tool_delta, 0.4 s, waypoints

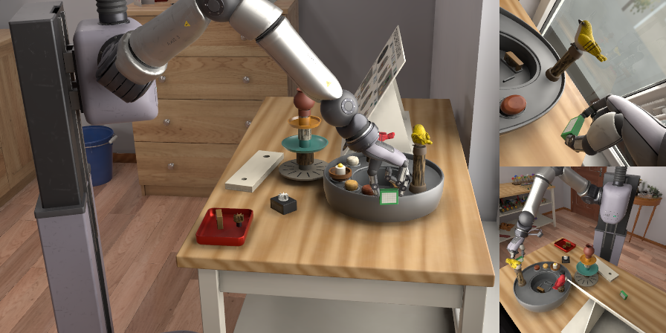R 246 570 1202, 0 100 -2, 100 -1 -6, 19, tips 12 17 105, 12 61 105, 5 38 53, -9 36 47. Base. Camera 672, -2 39 92, 100 5 0

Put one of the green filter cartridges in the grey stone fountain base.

R548494468497498444485t501514497i502486497m500500500r500500500 B500500500
